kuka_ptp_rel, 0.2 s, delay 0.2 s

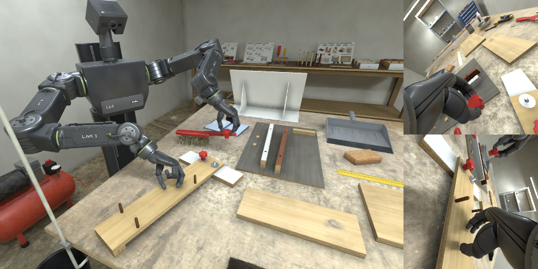R joints 75 31 -84 92 52 -49 -4, 615 -44 45, 42 -18 -89, 42 91 2, 28, tips 12 19 104, 20 60 105, 6 60 105, -8 34 56, -18 33 50. L joints 118 41 -123 102 70 -74 97, 581 232 137, 0 0 -100, -83 -56 0, 23, tips 13 -21 104, 20 -56 105, 5 -56 105, -9 -36 47, -19 -35 42. Torso joints 599. Base. Camera 1089 -268 476, -72 53 -45, 61 79 -3

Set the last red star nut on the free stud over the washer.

R: PTP_REL {A1 0.11, A2 0.01, A3 0.04, A4 0.09, A5 0.07, A6 -0.13, A7 0.01}
R: GRIP(30.6)
L: PTP_REL {A1 -0.94, A2 -4.91, A3 -2.01, A4 -3.00, A5 1.36, A6 1.95, A7 2.57}
L: GRIP(8.0)
SET_torso({t1 -1.0})
